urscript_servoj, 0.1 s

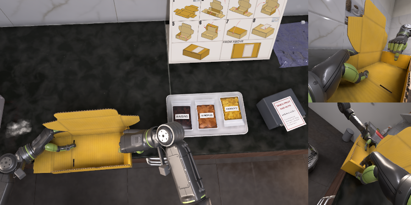R joints 61 22 -49 60 95 -84 -72, 548 -85 897, -2 16 -99, -14 98 16, 2, tips 16 38 122, 15 65 126, 6 44 65, -10 42 58, -22 41 52. L joints 23 24 -16 70 114 -44 -44, 578 132 866, 17 -86 -48, -83 13 -54, 35, tips 28 -26 123, 21 -78 125, 4 -73 125, -12 -69 122, -27 -74 109. Torso joints 420. Base. Camera 404 -177 1842, 33 2 -94, 9 -100 1
servoj([1.0561, 0.3810, -0.8473, 1.0409, 1.6635, -1.4650, -1.2623]) # right
rq_move(250) # right
set_thumb([0.016, 0.038, 0.122]) # right
set_index([0.015, 0.065, 0.126]) # right
set_middle([0.006, 0.044, 0.065]) # right
set_ring([-0.010, 0.042, 0.058]) # right
set_little([-0.022, 0.041, 0.052]) # right
servoj([0.4043, 0.4113, -0.2757, 1.2284, 1.9894, -0.7763, -0.7710]) # left
rq_move(161) # left
set_thumb([0.028, -0.026, 0.123]) # left
set_index([0.021, -0.078, 0.125]) # left
set_middle([0.004, -0.073, 0.125]) # left
set_ring([-0.012, -0.069, 0.122]) # left
set_little([-0.027, -0.074, 0.109]) # left
set_torso([0.420])
set_base([0.000, 0.000, 0.0000])

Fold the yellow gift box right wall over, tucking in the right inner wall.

servoj([1.0815, 0.3698, -0.8832, 1.0598, 1.6167, -1.4703, -1.2108]) # right
rq_move(255) # right
set_thumb([0.018, 0.064, 0.110]) # right
set_index([0.022, 0.029, 0.109]) # right
set_middle([0.006, 0.045, 0.064]) # right
set_ring([-0.011, 0.043, 0.057]) # right
servoj([0.4021, 0.4051, -0.2748, 1.2097, 1.9857, -0.7839, -0.7989]) # left
rq_move(146) # left
set_thumb([0.015, -0.018, 0.124]) # left
set_index([0.021, -0.075, 0.125]) # left
set_ring([-0.013, -0.069, 0.122]) # left
set_little([-0.028, -0.074, 0.109]) # left
set_base([0.000, 0.000, -0.0004])
